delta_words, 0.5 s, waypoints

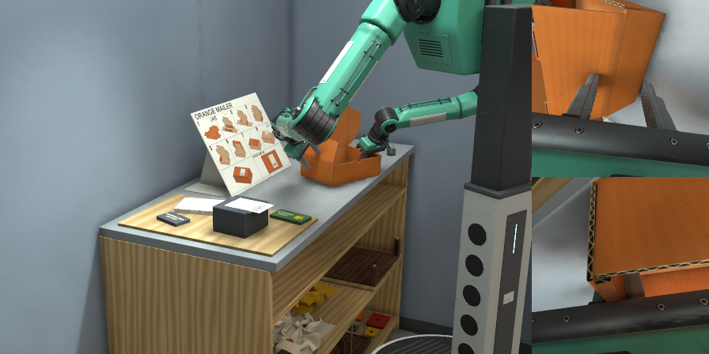R 343 705 2420, -34 86 39, -77 -1 -64, 9. L 152 633 2247, 45 71 54, -55 70 -45, 52. Base. Camera 730, 0 30 95, 100 0 0

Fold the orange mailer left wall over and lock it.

R down 4 away 1 tipaway 1 close 3 L right 34 down 16 away 26 tipnear 15 tipleft 18 open 1 B500500500
